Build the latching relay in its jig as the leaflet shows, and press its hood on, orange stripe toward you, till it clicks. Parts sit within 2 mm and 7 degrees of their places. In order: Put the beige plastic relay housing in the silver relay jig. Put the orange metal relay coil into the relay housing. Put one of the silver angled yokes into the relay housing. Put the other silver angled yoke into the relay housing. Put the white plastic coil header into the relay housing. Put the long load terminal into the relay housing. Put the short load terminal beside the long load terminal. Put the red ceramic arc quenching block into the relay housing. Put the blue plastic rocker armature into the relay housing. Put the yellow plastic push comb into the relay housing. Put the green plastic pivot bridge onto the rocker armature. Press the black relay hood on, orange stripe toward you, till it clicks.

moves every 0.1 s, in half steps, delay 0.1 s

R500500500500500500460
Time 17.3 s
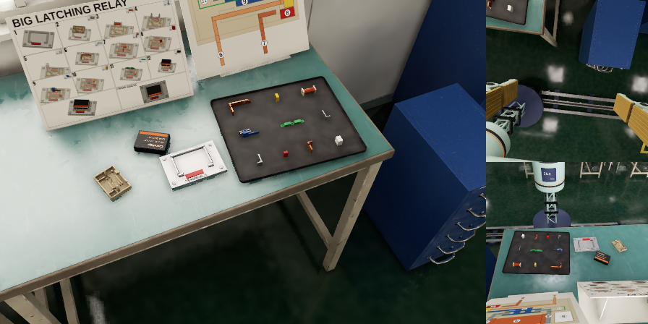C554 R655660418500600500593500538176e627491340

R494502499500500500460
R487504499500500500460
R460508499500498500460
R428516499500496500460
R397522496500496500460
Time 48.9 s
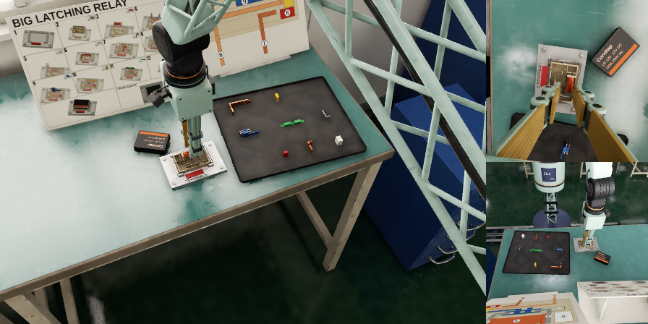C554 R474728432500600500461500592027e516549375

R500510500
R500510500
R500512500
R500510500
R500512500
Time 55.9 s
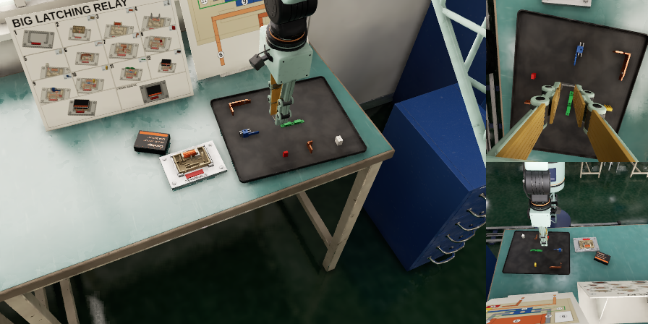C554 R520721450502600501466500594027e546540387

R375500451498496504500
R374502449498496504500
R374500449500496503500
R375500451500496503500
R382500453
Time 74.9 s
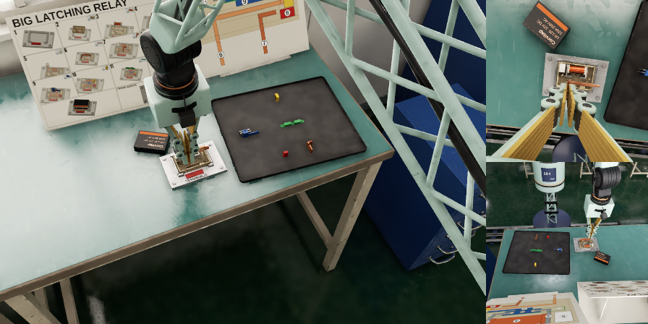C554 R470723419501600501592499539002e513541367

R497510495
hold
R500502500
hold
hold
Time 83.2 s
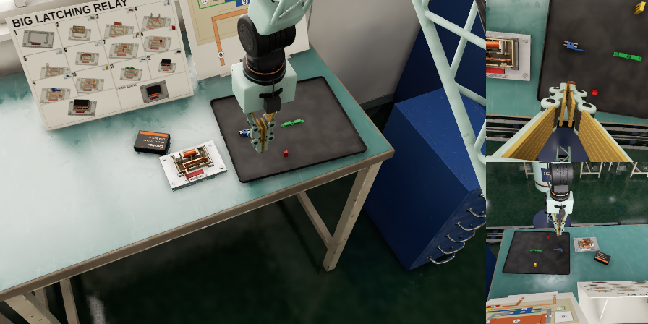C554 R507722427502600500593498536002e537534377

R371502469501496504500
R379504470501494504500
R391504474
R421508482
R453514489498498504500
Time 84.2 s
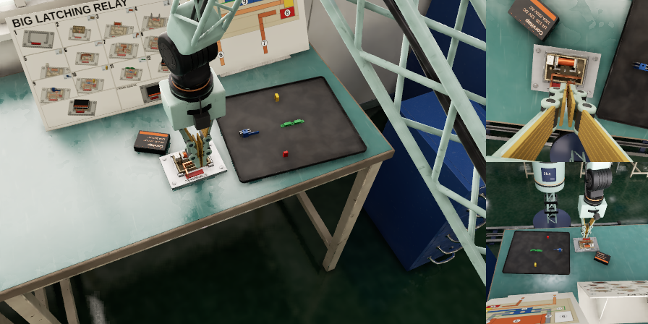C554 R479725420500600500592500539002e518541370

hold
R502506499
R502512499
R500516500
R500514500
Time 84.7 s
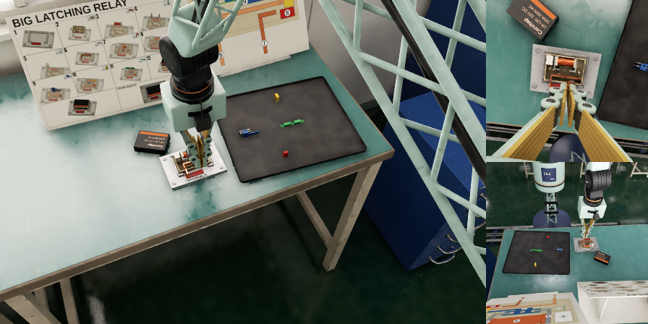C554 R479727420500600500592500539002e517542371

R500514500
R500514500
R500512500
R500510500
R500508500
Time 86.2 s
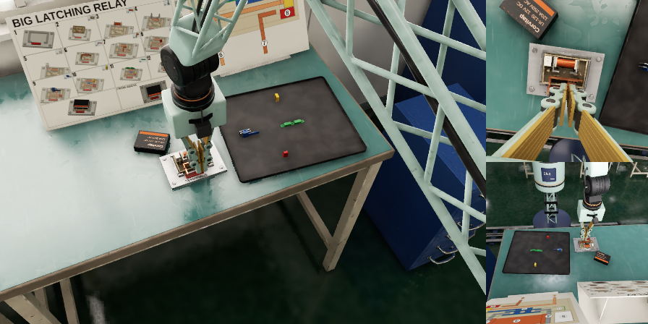C554 R479732420500600500592500539002e516545372

hold
R500496500
R500486500
R508470501500506500500
R523456506500518500492
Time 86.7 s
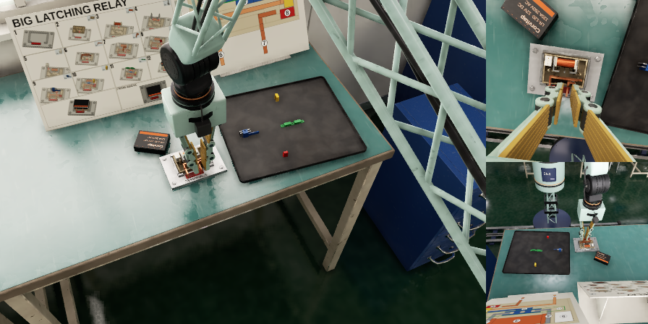C554 R480728420500600500593500536016e517543371

R550458512500540500500
R580472520498562501500
R603492525498578501514
R614498530497588500500
R617498528499592498500
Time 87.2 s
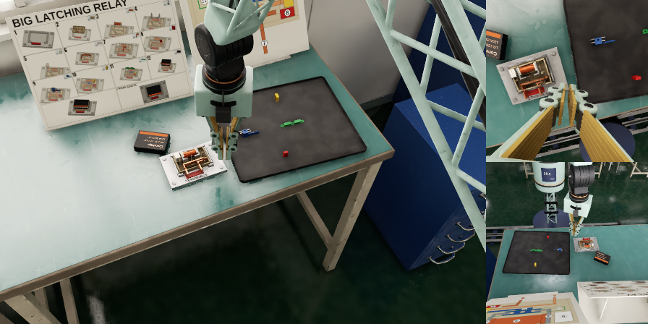C554 R500723425499600500598501481008e532536375

R617500530499592498500
R619502527500590497500
R617500528500590497500
R610500525500586497500
R599498526498578497500
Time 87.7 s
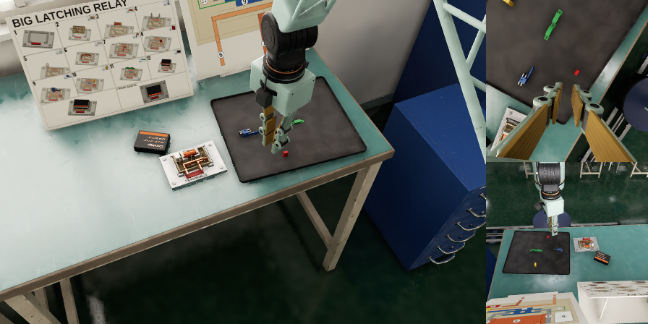C554 R531723433498600500553501415021e552533383

R574500519498558497500
R544500511499534496500
R520500503502514496500
R506500501502504496500
hold
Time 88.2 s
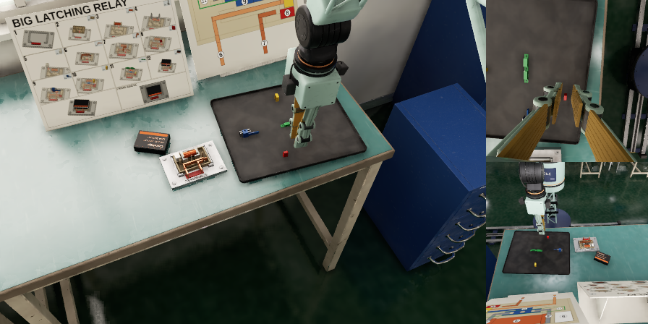C554 R542723436499600500525500403021e559532385

hold
hold
hold
R492508499500498500500
R484518499500494500500
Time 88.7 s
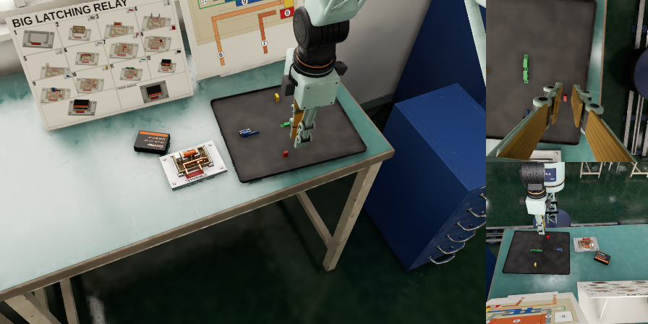C554 R541723435500600500525500403021e558533385

R480528497500492500500
R483534497500494500500
R488534496500496500500
R492532499
R497522500
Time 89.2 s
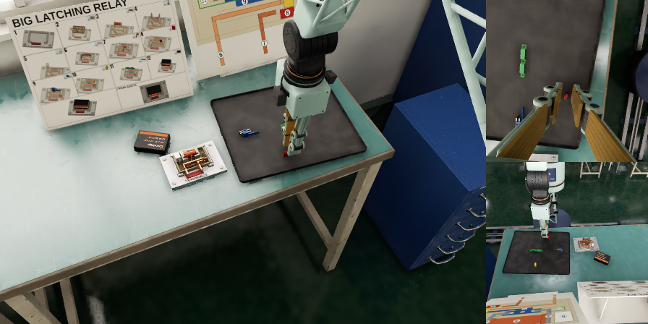C554 R537731435500600500530500405021e554539389

R500514500
R500508500
hold
hold
hold
R500500500500500500479
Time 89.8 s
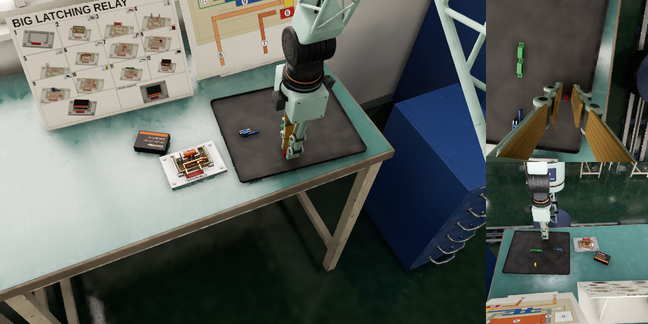C554 R537733435500600500530500405021e554541390

R500500500
hold
hold
hold
hold
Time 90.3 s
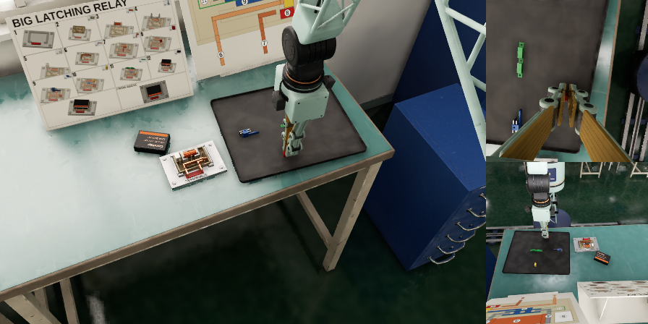C554 R537733435500600500530500405006e554541390

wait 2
R500492500
R497482500
R484462499500498500500
R468448496
R437450490499496498500
R410464487
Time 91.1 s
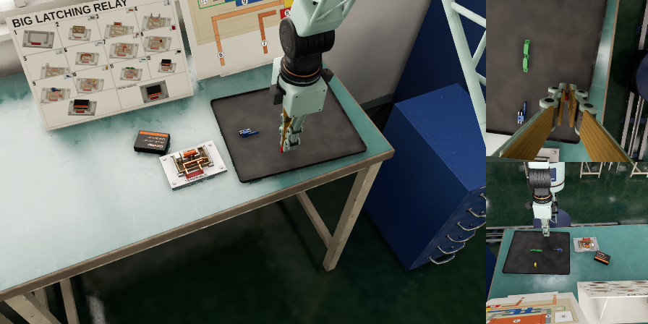C554 R533724434500600501531501405006e551534384

R389486485497494500500
R381496483498492501500
R378500483500492503500
R380502482501494504500
R391502484501494504500
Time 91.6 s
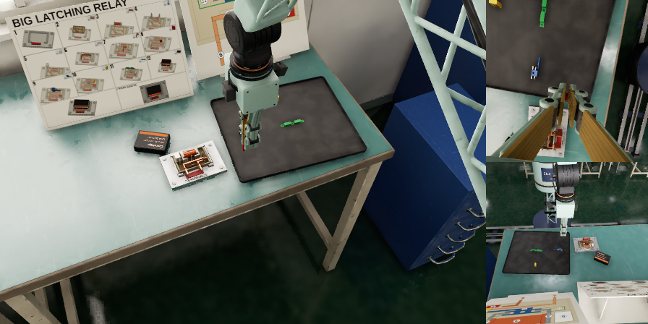C554 R503721430502600500536499407006e532537376

R406506488
R435510492501496504500
R464516494
R486514498
R497510500
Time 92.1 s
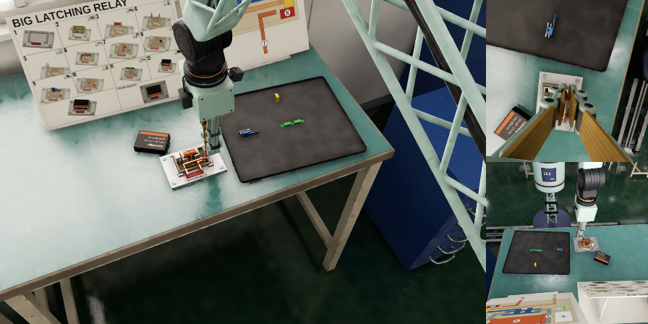C554 R485724427501600500539500408006e522541374

hold
hold
hold
hold
R498506501
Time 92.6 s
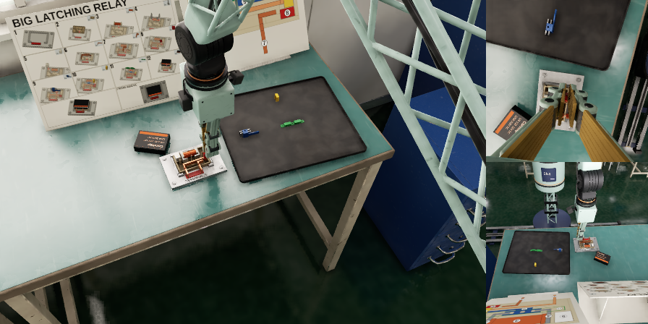C554 R485724427500600500539500408006e523541374

R498512501
R500516503
R501514502
R502512499
R500512497
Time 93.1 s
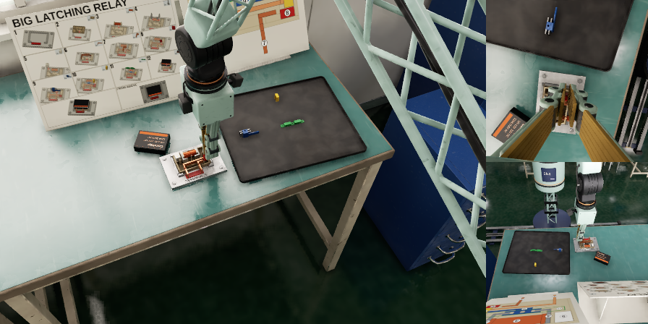C554 R485728427500600500539500408006e522543375

R500512500
R500510500
R500510500
R500508500
R500508500
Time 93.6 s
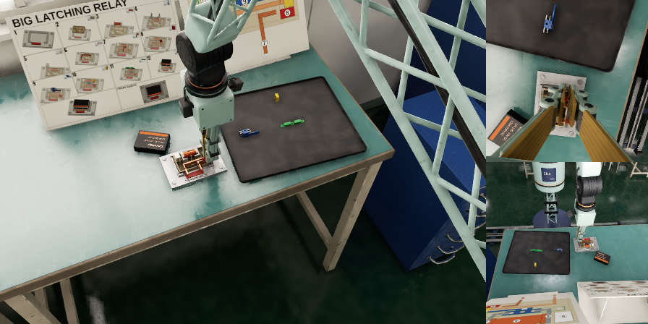C554 R485730427500600500539500408006e521545376

R500506500
R500504500
R500504500
hold
R500502500
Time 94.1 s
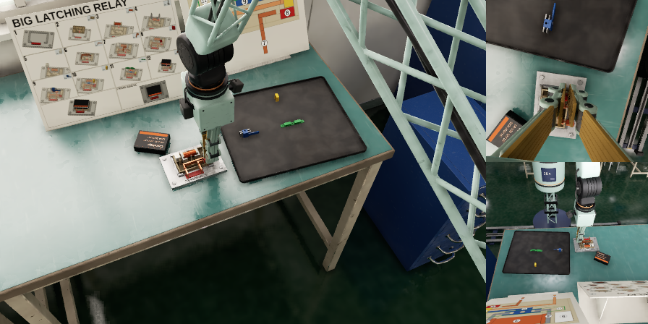C554 R485731427500600500539500408006e521546377

R500500500
hold
hold
R500500500500500500510
R500500500500500500505
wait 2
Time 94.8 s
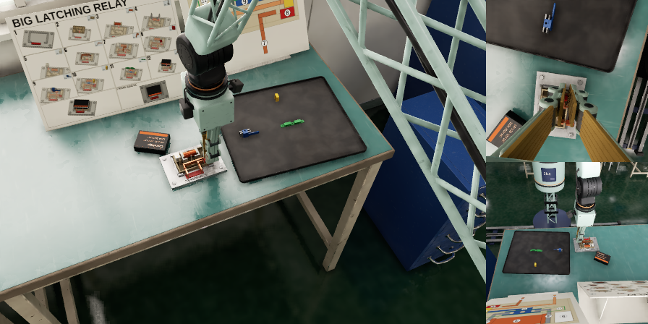C554 R485731427500600500539500408015e521546376

R498498501
R500490500
R506474505
R514458512500502500500
R531456530500504500500
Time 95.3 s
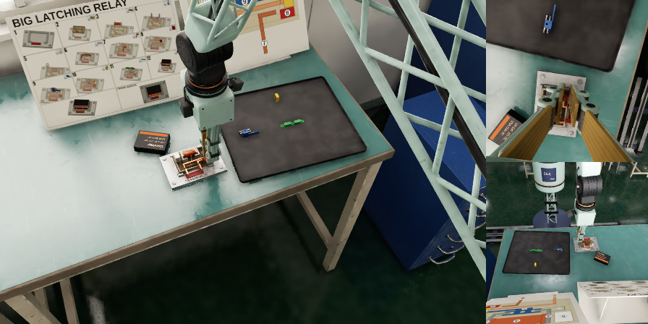C554 R487726428500600501539501408011e523542375

R552470549499506498500
R573486569497508500516
R586498577497508500500
R583500576500508500500
R572500567502506499500
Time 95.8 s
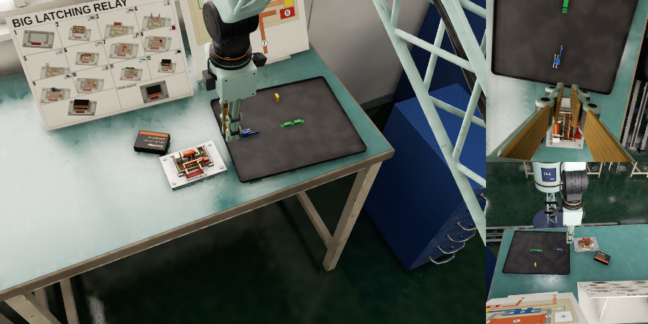C554 R503722443500600499533499406027e537542384

R552500549502506499500
R531502527
R512502511
R502500503503500498500
hold
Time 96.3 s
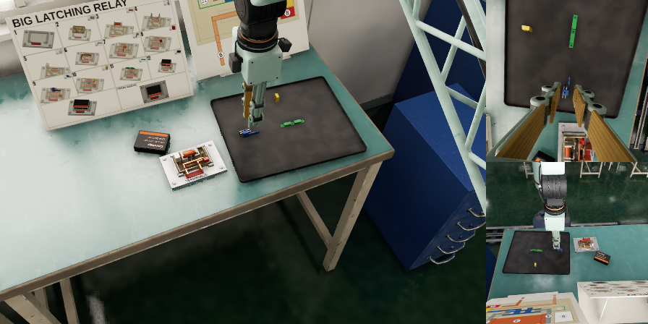C554 R512722452499600499530499405027e543544388

hold
hold
R493508497
R487516495
R481528494
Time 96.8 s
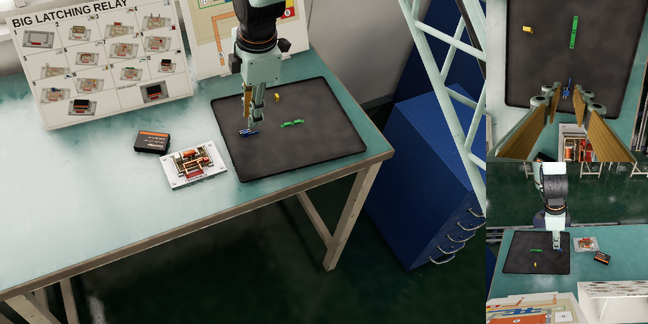C554 R511723452500600500530500405027e541545388

R481534494
R487534495
R493532497501502502500
R497522500
R500514500
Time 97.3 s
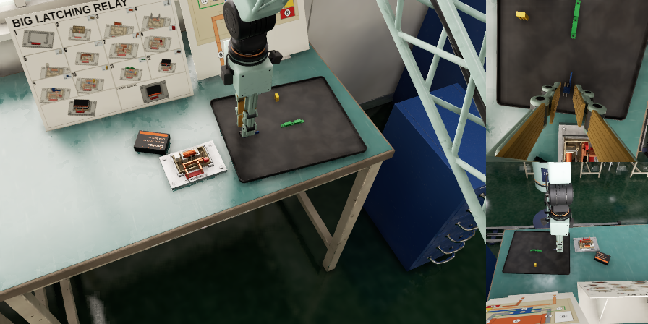C554 R508731451500600500529500404027e538551390

R500506500
hold
hold
R500500500500500500483
hold
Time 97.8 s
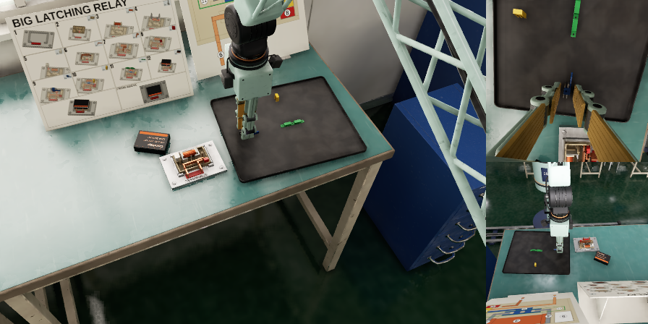C554 R508732451500600500529500404027e538551390

hold
hold
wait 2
R500492500500500500497
R498480497500500500506
R486458490500498500500
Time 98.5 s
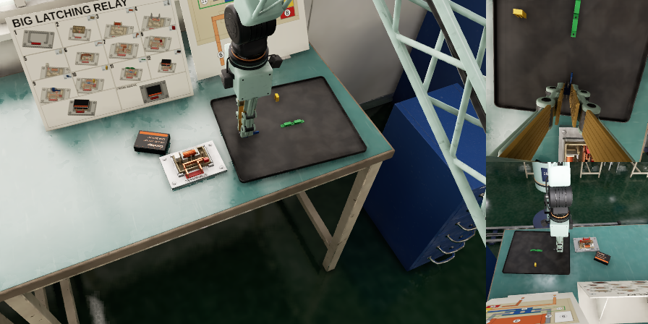C554 R508731451500600500529500404013e538550389

R469444480
R444450461499496498500
R420468446499492498500
R404488436499490498500
R398496432499492498500
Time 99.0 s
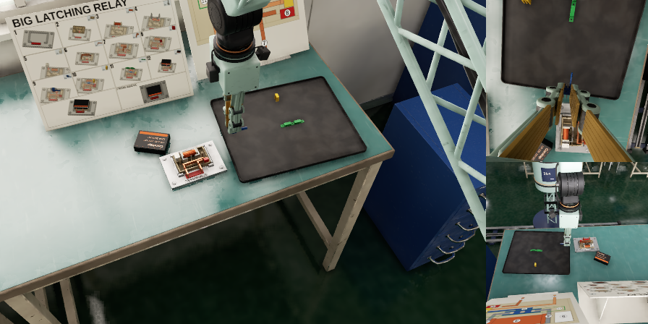C554 R492721440500600501534501406013e529542379

R404502436498492501500
R417504444498494501500
R444510461498496504500
R467514477498498504500
R487514492498498504500
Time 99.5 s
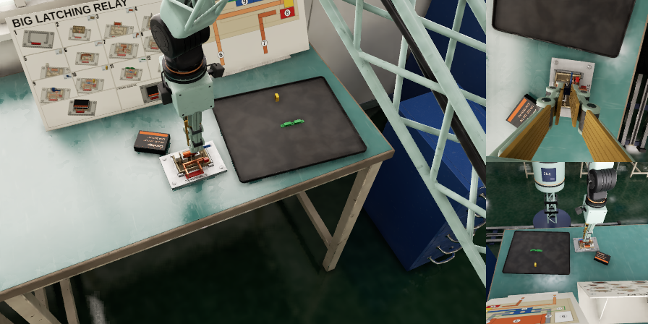C554 R474722428501600501539500408013e516543371

R496510498
hold
hold
hold
hold
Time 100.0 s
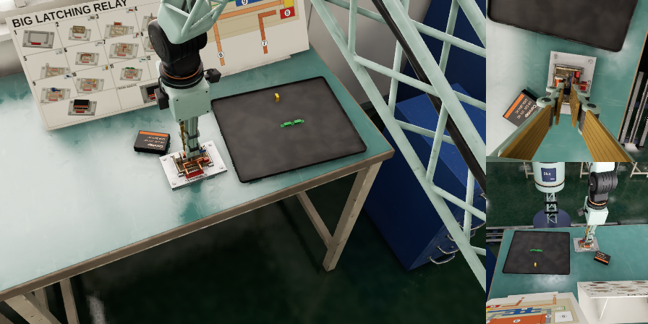C554 R473723427500600500539500408013e516544372

R500506500
R500512500
R500514500
R500512500
R500512500
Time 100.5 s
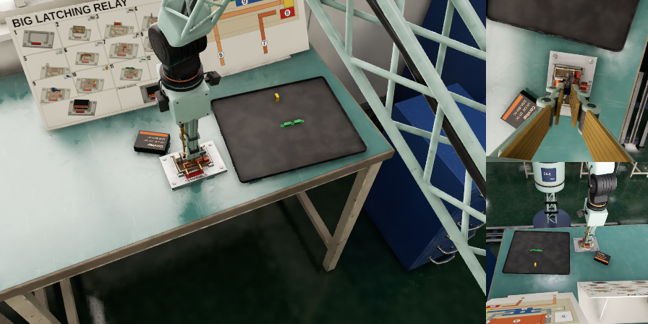C554 R473726427500600500539500408013e516546373

R500514500
R500512500
R500508500
R500508500
R502510499
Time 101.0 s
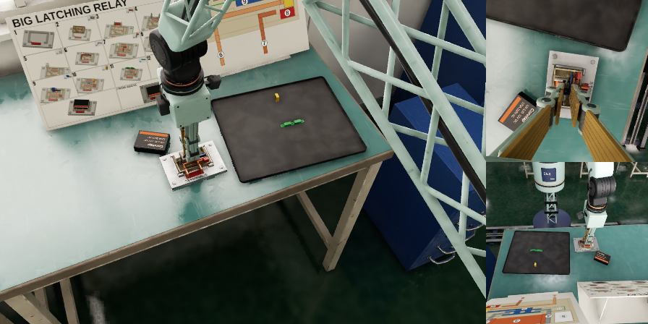C554 R473729427500600500539500408013e515548373

R500510500
R500508500
R500504500
hold
hold
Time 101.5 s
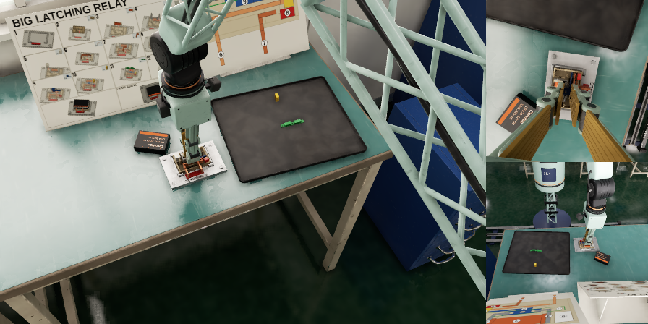C554 R473730427500600500539500408013e515549374

R500500500
hold
hold
R500500500500500500510
R500500500500500500504
hold
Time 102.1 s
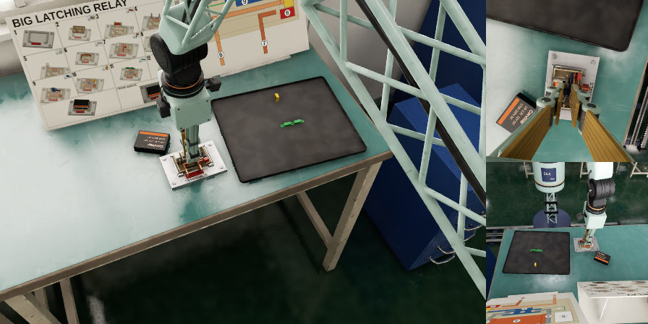C554 R473730427500600500539500408013e515549374

hold
R499496498
R500488497
R505476504
R514462512
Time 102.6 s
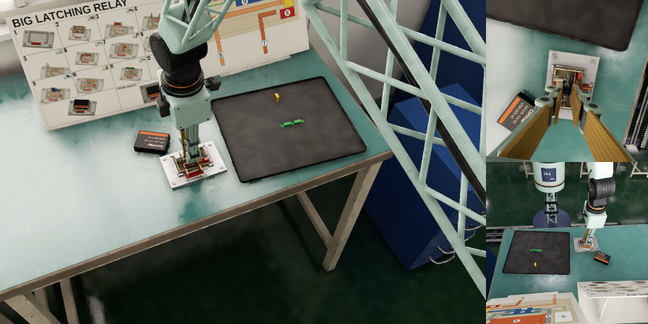C554 R473728427500600500539500408017e515547373

R533462530
R556472549499502498500
R574490568497504500513
R585500580
R590500583500504500500
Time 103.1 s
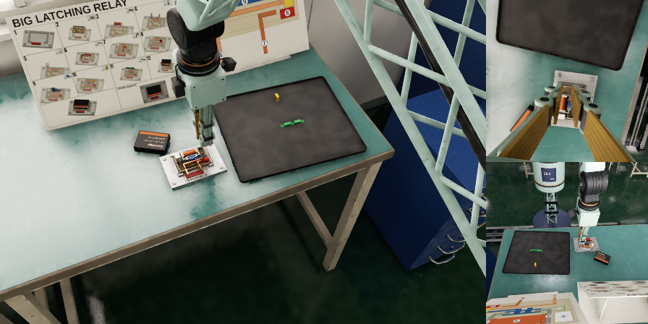C554 R486722439500600499538499407017e527545380

R593500584
R593500584
R593500584502502499500
R591500585503504498500
R593500584503504498500
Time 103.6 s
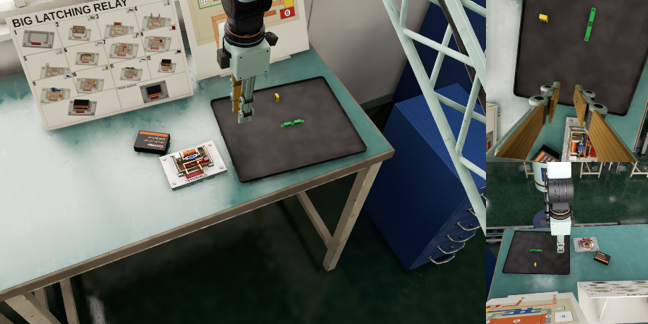C554 R510722461499600499536499407030e544549392

R593500584503504498500
R593500584
R584502578503502498500
R574502568503502498500
R553500548
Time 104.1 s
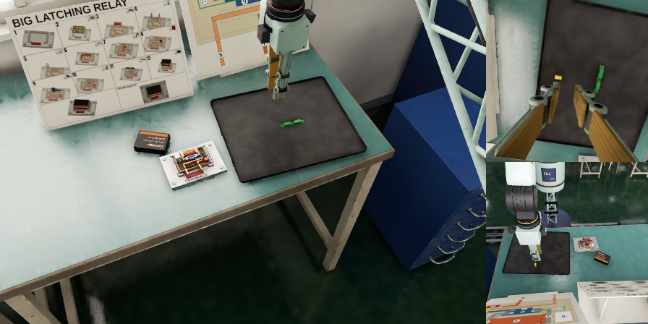C554 R533722482500600499533499406030e560557402

R530500528504502499500
R511500512
hold
hold
hold
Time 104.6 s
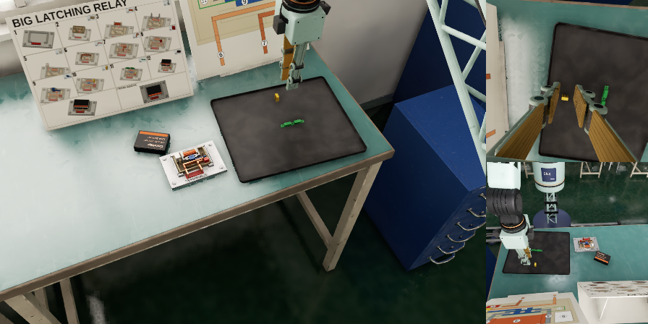C554 R539722488500600500532500405030e562558403

R500500500
R497506500
R489512498500502500500
R482522495500504500500
R481530494500506500500
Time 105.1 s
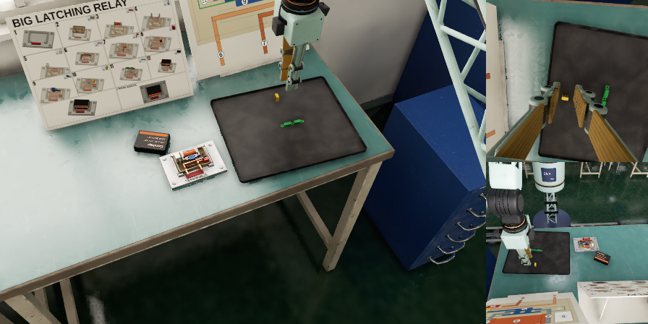C554 R537723487500600500531500405030e561559404

R485536493
R490536497500502500500
R494528499
R497518500
R500508500
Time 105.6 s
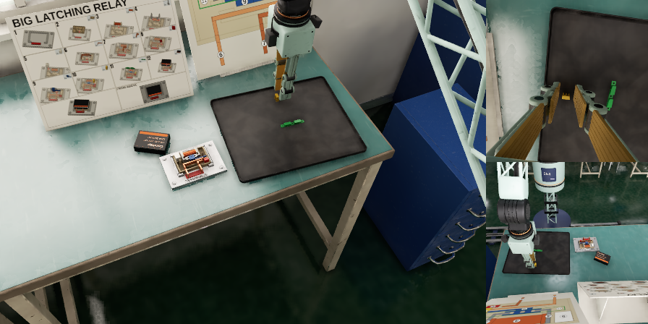C554 R535732486500600500529500404030e558565406

R500504500
hold
hold
R500500500500500500482
hold
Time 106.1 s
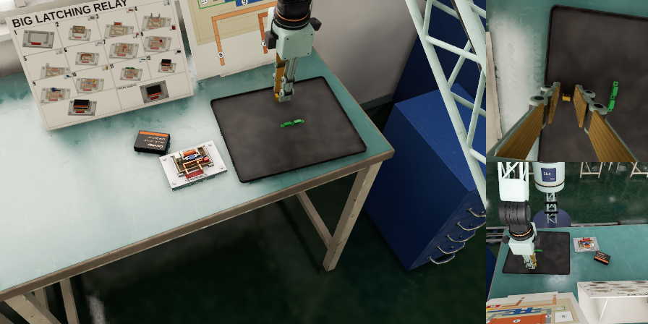C554 R535732486500600500529500404030e558565406

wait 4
R500500500500500500496
hold
hold
R499490498
R498478497
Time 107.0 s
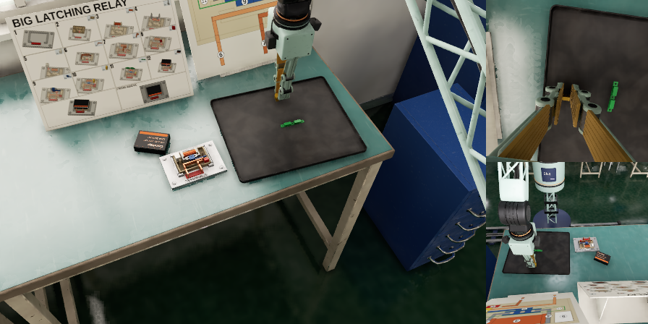C554 R535732486500600500529500404015e558564406

R487456485
R471442469500498500500
R449450441499496498500
R429470420499496498500
R417492407496494498500
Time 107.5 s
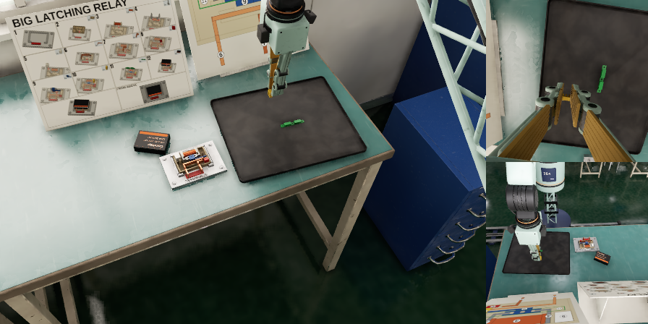C554 R523721473500600502531502405015e553551397

R413496400496494498500
R411500401496494501500
R411500401496494501500
R411500401497494502500
R413500400497494502500
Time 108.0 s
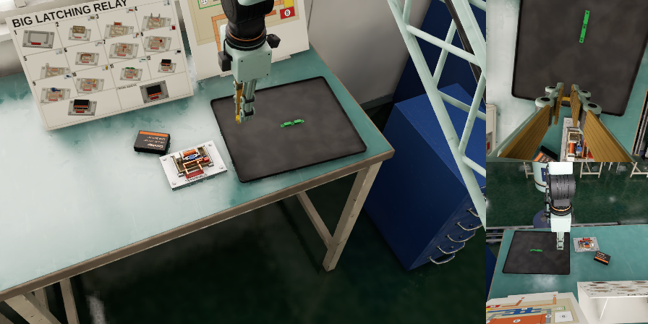C554 R500721447500600502536501407015e536543384

R419502405496496501500
R427504417496496501500
R447508442496496501500
R468514464
R485516486
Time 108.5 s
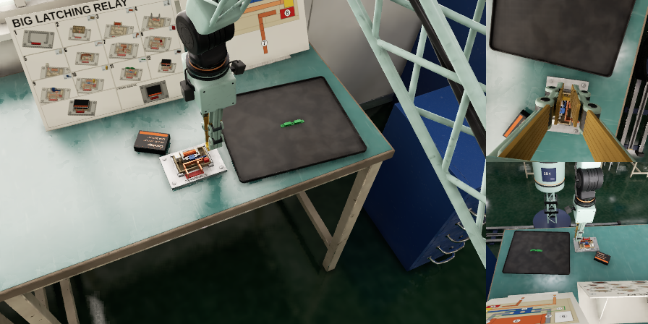C554 R486722431501600501539500408015e523541374

R495512496
hold
R501502502
hold
hold
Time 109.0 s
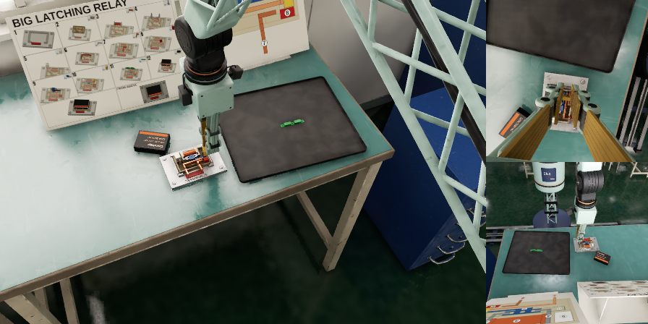C554 R485724430500600500539500408015e523542375

R500502500
R498506501
R498512501
R500514500
R500514500
R500512500501500502500
